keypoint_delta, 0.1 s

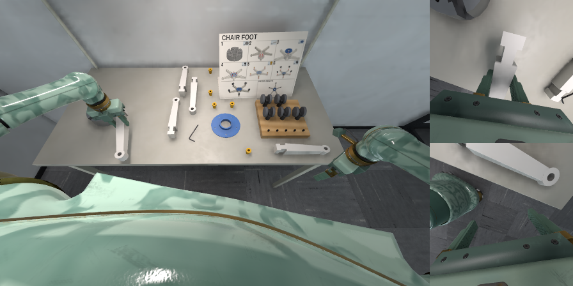R 426 522 163, -1 100 -1, 83 1 56, 110. L -415 525 368, 1 100 0, 97 0 24, 36. Base. Camera 618, 0 89 46, 100 0 0

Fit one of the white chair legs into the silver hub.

R500500500 L445501514483501508511500491
